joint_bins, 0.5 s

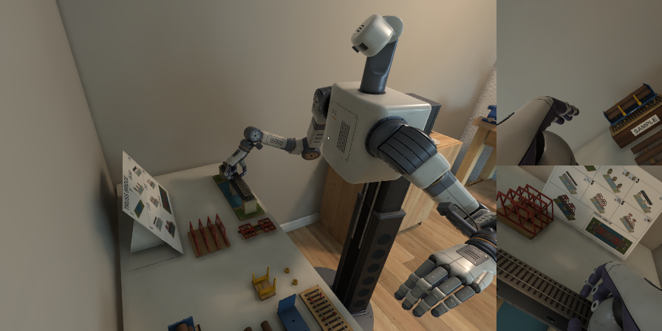R joints -9 28 11 119 45 -77 -6, 435 -301 95, -4 15 -99, 97 26 0, 19, tips 18 23 107, 17 69 108, 6 45 63, -10 43 57, -22 42 51. L joints -49 5 89 142 94 -56 -25, 209 499 328, 56 14 -82, -79 -21 -58, 96, tips 15 12 123, 21 -106 124, 4 -106 125, -13 -107 122, -28 -104 102. Torso joints 780. Base. Camera 568 729 778, -16 -85 -51, -98 18 1

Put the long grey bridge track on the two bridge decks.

127 128 128 122 133 132 122 10 128 128 128 128 128 128 128 128 128 128 128 128 128 128 128 128 128 128 128 128 128 128 255 128 128 128 128 128 128 128 128 128 128 128 128 128 128 128 128 128 128 128
